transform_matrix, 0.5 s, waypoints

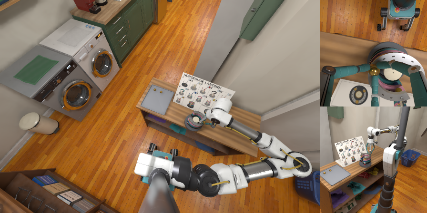R 398 -256 145, 0 0 -100, 49 87 0, 18, tips 0 -14 198, 15 4 199, -12 10 199. Base. Camera 58 5 1014, 40 11 -91, 25 -97 -1
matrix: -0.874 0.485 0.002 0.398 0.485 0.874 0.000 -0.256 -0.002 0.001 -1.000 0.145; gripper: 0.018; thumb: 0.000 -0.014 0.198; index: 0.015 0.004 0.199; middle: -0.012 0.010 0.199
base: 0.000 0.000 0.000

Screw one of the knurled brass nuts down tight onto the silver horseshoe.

matrix: -0.338 0.941 0.000 0.397 0.941 0.338 0.000 -0.255 0.000 0.000 -1.000 0.146; gripper: 0.003; thumb: 0.000 0.003 0.192; index: -0.016 0.002 0.188; middle: 0.008 -0.012 0.188
